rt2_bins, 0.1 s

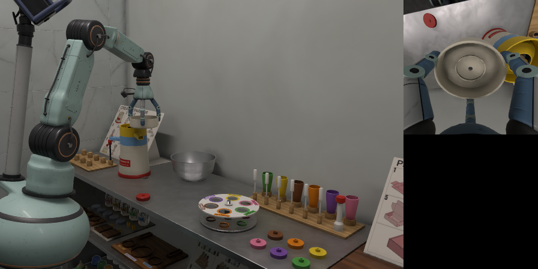R 424 148 282, 0 -1 -100, 64 77 -1, 118, tips 0 -68 148, 58 32 147, -58 33 148. Base. Camera -550 -1231 567, 68 71 -20, 72 -69 1

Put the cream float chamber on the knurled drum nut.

0 132 146 134 128 128 128 71 128 128 128 128 128 128 128 128 128 128 128 128
